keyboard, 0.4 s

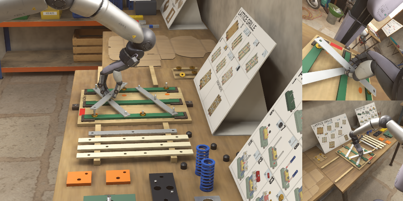R -121 581 1383, -5 99 -15, -95 0 32, 15, tips 13 26 104, 18 54 105, 3 54 105, -11 54 102. Base. Camera 628, 0 40 92, 100 -1 0

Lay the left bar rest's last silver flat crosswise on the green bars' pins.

> f3 x15
